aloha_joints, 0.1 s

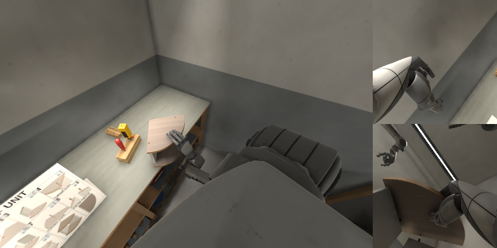R joints -13 12 -15 82 6 71 -12, 489 -276 216, 97 8 21, -22 18 96, 12, tips 16 34 134, 27 63 136, 6 63 135, -11 62 131. L joints 38 36 -22 122 11 -89 35, 692 254 467, 42 13 -90, -91 9 -41, 42, tips 12 -11 131, 16 -91 132, 7 -47 80, -11 -44 71. Torso joints 931. Base. Head -43 49. Camera 112 -53 807, 48 -44 -75, -68 -74 0
[0.655, 0.635, -0.391, 2.126, 0.193, -1.552, 0.613, 0.41, 0.012, -0.011, 0.131, 0.016, -0.091, 0.132, 0.007, -0.047, 0.080, -0.011, -0.044, 0.071, -0.223, 0.215, -0.267, 1.436, 0.105, 1.245, -0.215, 0.12, 0.016, 0.034, 0.134, 0.027, 0.063, 0.136, 0.006, 0.063, 0.135, -0.011, 0.062, 0.131, 0.931, 0.000, 0.000, 0.000, -0.742, 0.853]

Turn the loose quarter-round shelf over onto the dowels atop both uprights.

[0.656, 0.635, -0.390, 2.127, 0.194, -1.553, 0.613, 0.41, 0.012, -0.011, 0.131, 0.016, -0.091, 0.131, 0.007, -0.047, 0.080, -0.011, -0.044, 0.071, -0.224, 0.207, -0.278, 1.431, 0.130, 1.260, -0.244, 0.00, 0.015, 0.072, 0.116, 0.021, 0.041, 0.126, 0.006, 0.055, 0.131, -0.011, 0.057, 0.129, 0.930, 0.000, 0.000, 0.000, -0.741, 0.853]
